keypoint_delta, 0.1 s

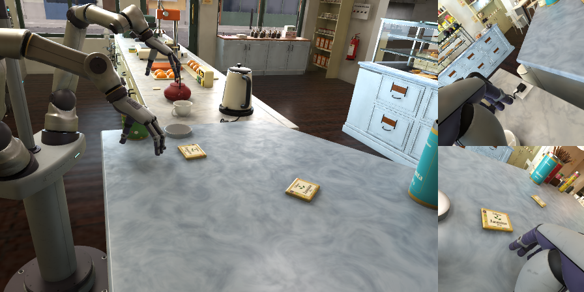R -207 429 890, -3 100 2, 97 3 -23, 106, tips 16 -12 136, 28 115 137, 5 116 138, -18 116 134. L -221 326 1374, 0 100 0, -100 0 -2, 106, tips 17 12 136, 28 -115 137, 5 -116 138, -18 -116 134. Camera 1473, 3 43 90, 100 -6 0

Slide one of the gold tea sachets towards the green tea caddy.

R500500500t500500500i500500500m500500500r500499500 L499498505498499498498500502t500499501i500500500m500500500r500500500
